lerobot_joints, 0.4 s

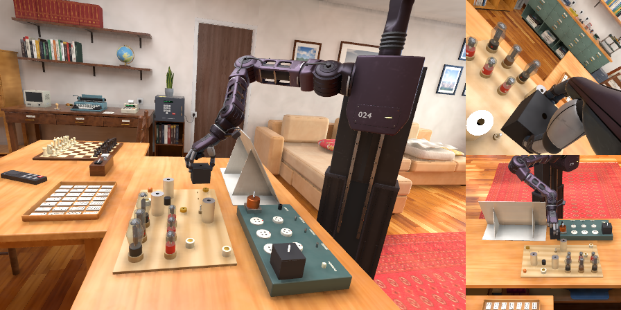R joints 47 99 -84 118 29 -50 97, 348 -483 973, -1 0 -100, 73 -69 0, 53, tips 13 9 105, 20 77 107, 5 74 105, -8 35 47, -18 35 43. Torso joints 783. Base. Camera 1006 -31 1259, -85 -44 -28, -48 87 8
{"j1.pos": 46.6, "j2.pos": 99.1, "j3.pos": -83.8, "j4.pos": 118.2, "j5.pos": 29.2, "j6.pos": -49.8, "j7.pos": 97.3, "grip.pos": 66, "thumb_x.pos": 13.3, "thumb_y.pos": 9.4, "thumb_z.pos": 104.6, "index_x.pos": 19.5, "index_y.pos": 76.7, "index_z.pos": 106.8, "middle_x.pos": 4.9, "middle_y.pos": 74.3, "middle_z.pos": 105.1, "ring_x.pos": -8.1, "ring_y.pos": 35.4, "ring_z.pos": 47.3, "little_x.pos": -18.4, "little_y.pos": 35.2, "little_z.pos": 43.0, "t1.pos": 782.8, "forward.pos": 0.0, "left.pos": 0.0, "turn_left.pos": 0.0}

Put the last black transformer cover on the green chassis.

{"j1.pos": 45.2, "j2.pos": 100.3, "j3.pos": -81.4, "j4.pos": 117.3, "j5.pos": 32.1, "j6.pos": -37.3, "j7.pos": 79.9, "grip.pos": 48, "thumb_x.pos": 13.5, "thumb_y.pos": 29.1, "thumb_z.pos": 101.7, "index_x.pos": 19.5, "index_y.pos": 75.0, "index_z.pos": 107.0, "middle_x.pos": 4.9, "middle_y.pos": 58.3, "middle_z.pos": 102.1, "ring_x.pos": -8.1, "ring_y.pos": 35.5, "ring_z.pos": 47.1, "little_x.pos": -18.0, "little_y.pos": 34.4, "little_z.pos": 43.5, "t1.pos": 782.9, "forward.pos": 0.0, "left.pos": 0.0, "turn_left.pos": 0.0}
